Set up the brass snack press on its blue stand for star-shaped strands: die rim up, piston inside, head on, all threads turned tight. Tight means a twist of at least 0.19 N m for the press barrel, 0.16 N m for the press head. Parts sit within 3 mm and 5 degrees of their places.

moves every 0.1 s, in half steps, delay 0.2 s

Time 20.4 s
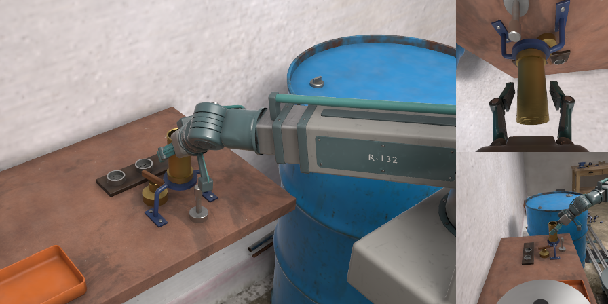C536 R477696523469570564410500457065e517652477

R500492500473502486500
R500490500465502483500
R500488500461500481500
R500488500459500481500
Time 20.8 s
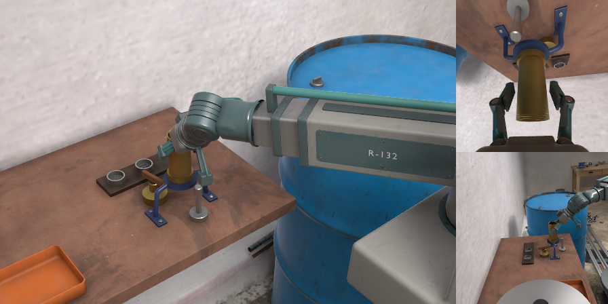C536 R477695523474579555410500457065e514647481

R500488500457500481500
R500488498457500481500
R500486498457500481500
R500486498458500479500
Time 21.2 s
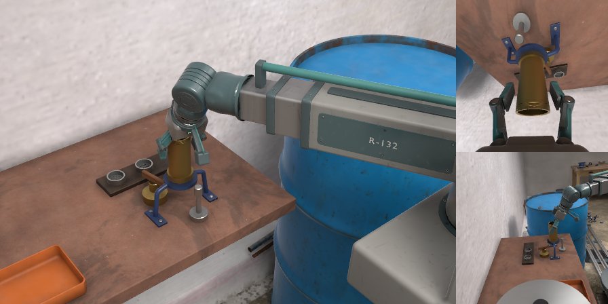C536 R477693523483592536410500457065e509640491

R500486498458500479500
R500486500459500481500
R500488500463498483500
R500488500471500486500
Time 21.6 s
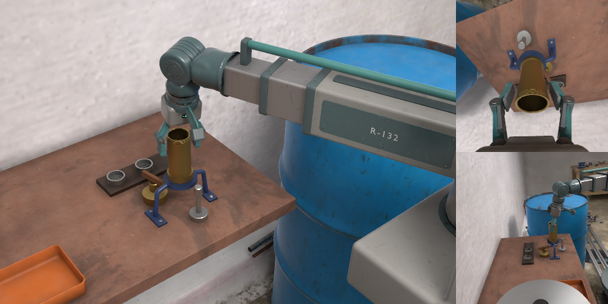C536 R477691522495599511410500457065e502635502

hold
R500496500490500495500
hold
R500500500498500500475
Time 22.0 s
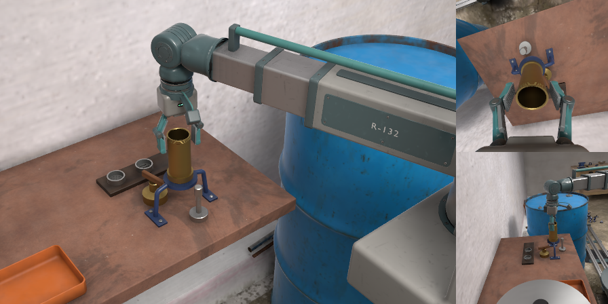C536 R477690522500600500410500457065e498633509

hold
hold
hold
hold
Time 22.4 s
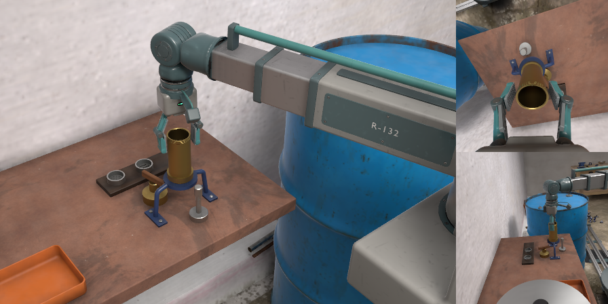C536 R477690522500600500410500457052e498633509

hold
hold
hold
R500500500500504500500
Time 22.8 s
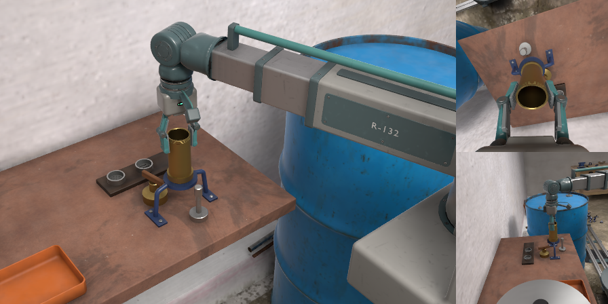C536 R477690522500600500410500457049e498633509

R500500500500522500500
R500500500500548500500
R500500500500580500500
R500500500500606500500
R500500500500622500500
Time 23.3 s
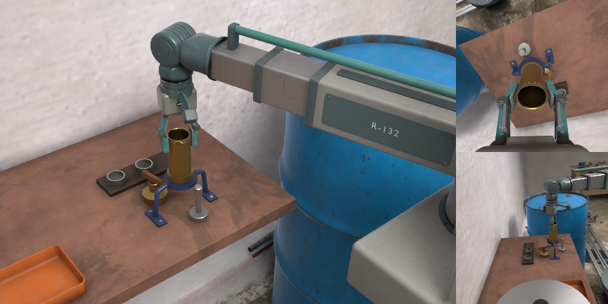C536 R477690522500600500403500477049e498633509

R500500500500630500500
R500500500500634500500
R500500500500636500500
R500500500500636500500
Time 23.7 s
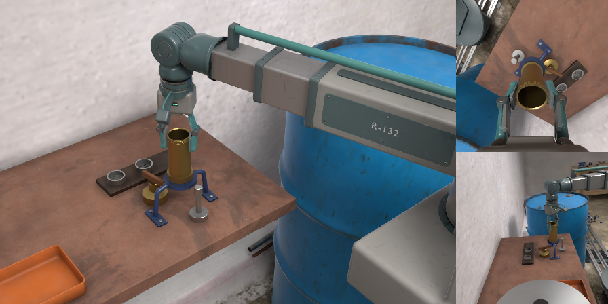C536 R477690522500600500407500536049e498633509

R500500500500636500500
R500500500500634500500
R500500500500632500500
R500500500500618500500
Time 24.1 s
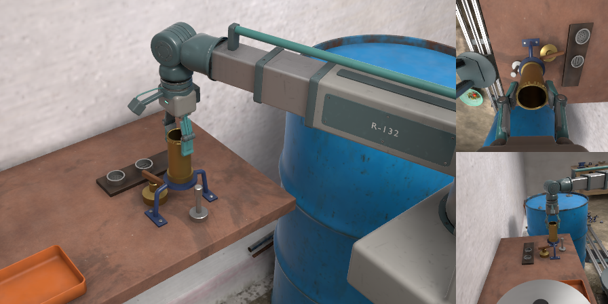C536 R477690522500600500464500593049e498633509

R500500500500600500500
R500500500500574500500
R500500500500550500511
R500500500500530500500
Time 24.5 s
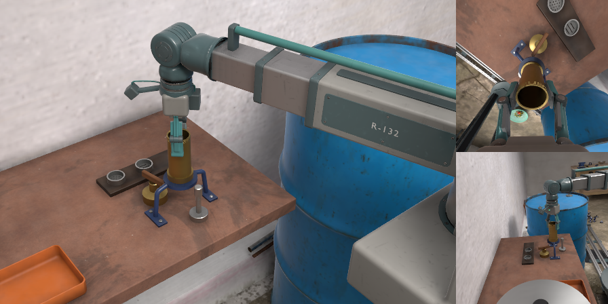C536 R477690522500600500522500598049e498633509

hold
hold
hold
hold
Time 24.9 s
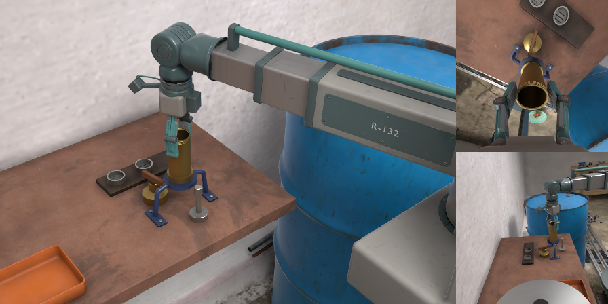C536 R477690522500600500534500594060e498633509

R500500500500476500500
R500500500500448500500
R500500500500412500500
R500500500500388500500
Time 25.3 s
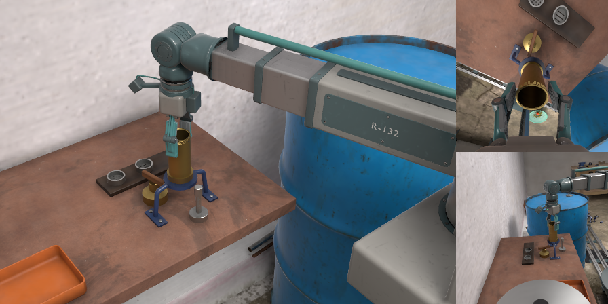C536 R477690522500600500529500596060e498633509

R500500500500370500500
R500500500500364500500
R500500500500360500500
R500500500500358500500
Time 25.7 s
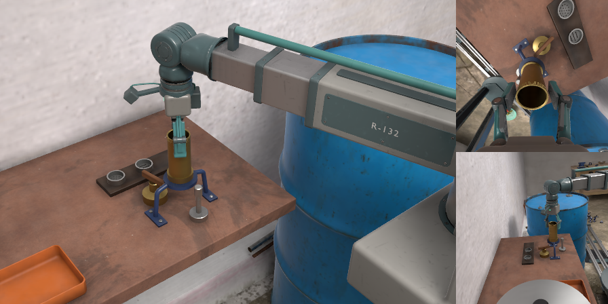C536 R477690522500600500469500595060e498633509

R500500500500358500500
R500500500500358500500
R500500500500358500500
R500500500500358500500
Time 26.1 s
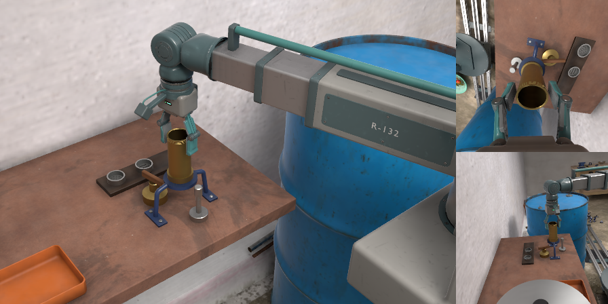C536 R477690522500600500411500546060e498633509

R500500500500360500500
R500500500500360500500
R500500500500358500500
R500500500500358500500
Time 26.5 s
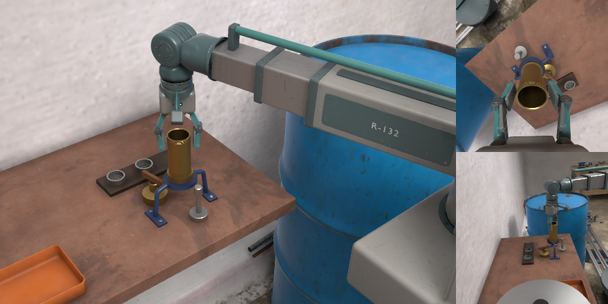C536 R477690522500600500404500471060e498633509

R500500500500358500500
R500500500502358500500
R500500500502358500500
R500500500500358500500
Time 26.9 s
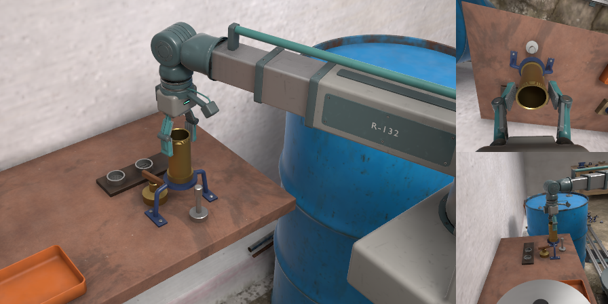C536 R477690522500600500453499412060e498633509

R500500500500358500500
R500500500500360500500
R500500500500360500500
R500500500500358500500
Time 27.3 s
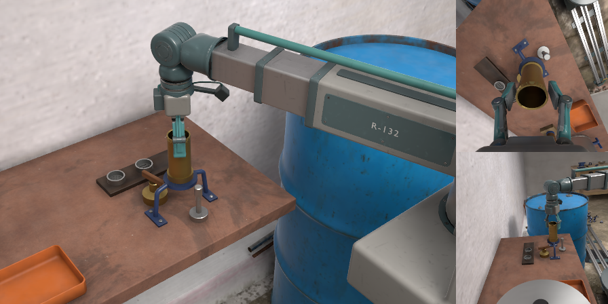C536 R477690522500600500538500407060e498633509

R500500500500358500500
R500500500500362500500
R500500500500380500500
R500500500500404500500
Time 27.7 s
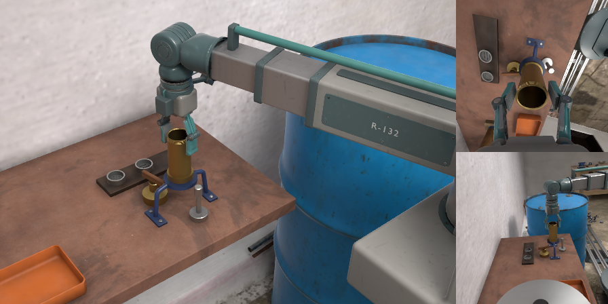C536 R477690522500600500592500460060e498633509

R500500500500438500500
hold
hold
R500500500500496500479
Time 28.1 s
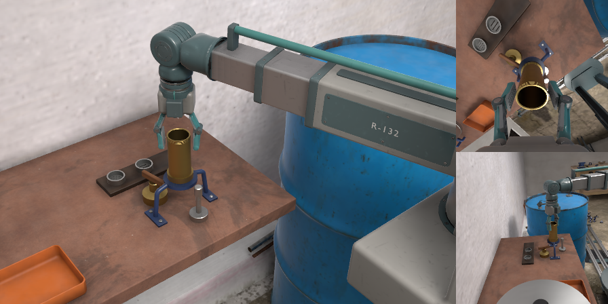C536 R477690522500600500600500500060e498633509

hold
hold
hold
hold
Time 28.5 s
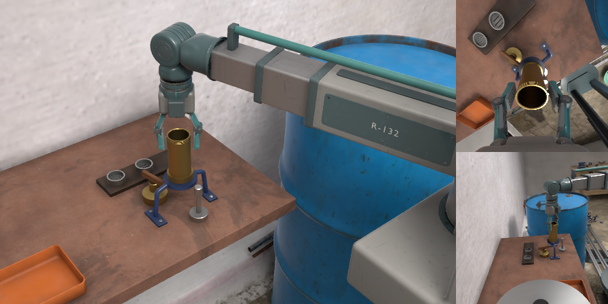C536 R477690522500600500600500504050e498633509

hold
R500500500500506500500
R500500500500526500500
R500500500500554500500
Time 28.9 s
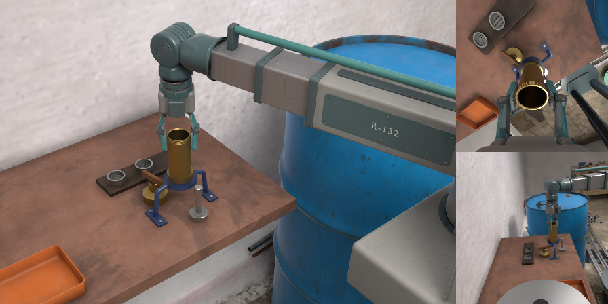C536 R477690522500600500600500503049e498633509

R500502500500588500500
R500502500500618500500
R500502500500636500500
R500502500500646500500
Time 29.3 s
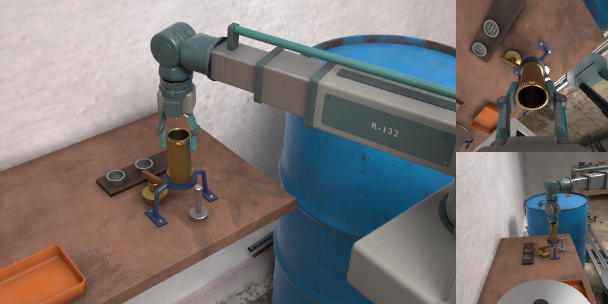C536 R477690522500600500596500472049e498633509

R500502500500648500500
R500502500500650500500
R500502500500650500500
R500502500500650500500
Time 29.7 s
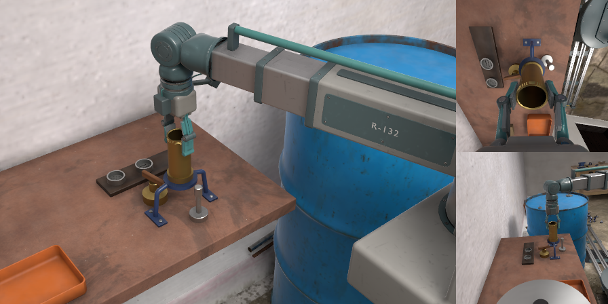C536 R477690522500600500538500408049e498634509

R500502500500650500500
R500502500500650500500
R500502500500650500500
R500502500500650500500
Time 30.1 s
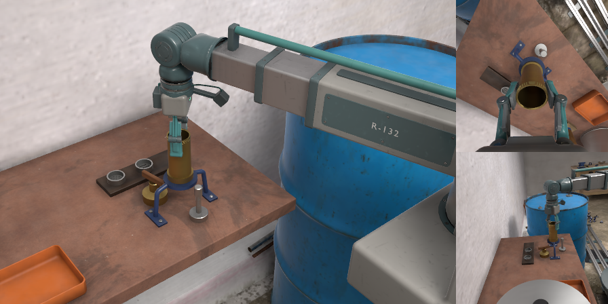C536 R477690522500600500468500405049e498634509

R500502500500650500500
R500502500500650500500
R500502500500650500500
R500502500500650500500
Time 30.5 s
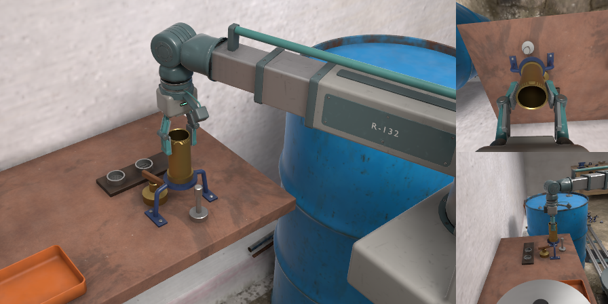C536 R477690522500600500409500460049e498634509

R500502500500650500500
R500502500500650500500
R500502500500650500500
R500502500500650500500
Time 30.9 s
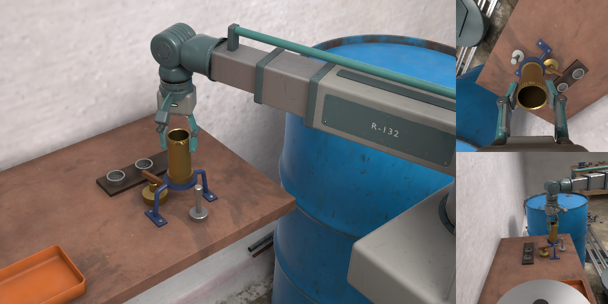C536 R477690522500600500408500540049e498634509

R500502500500650500500
R500502500500646500500
R500502500500630500500
R500502500500610500500
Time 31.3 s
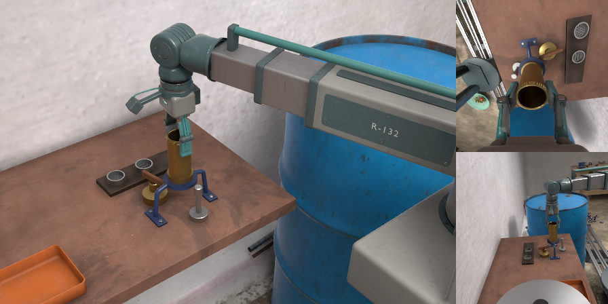C536 R477690522500600500467500594049e498634509

R500500500500582500500
R500500500500556500512
R500500500500532500500
hold
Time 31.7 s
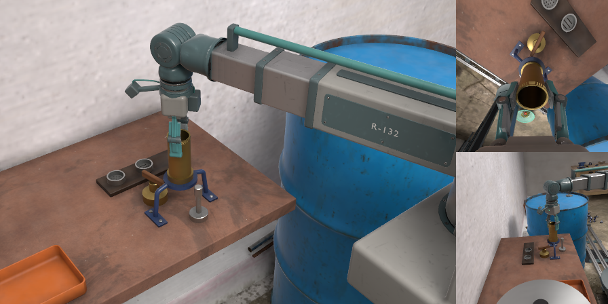C536 R477690522500600500525500597049e498634509

hold
hold
hold
hold
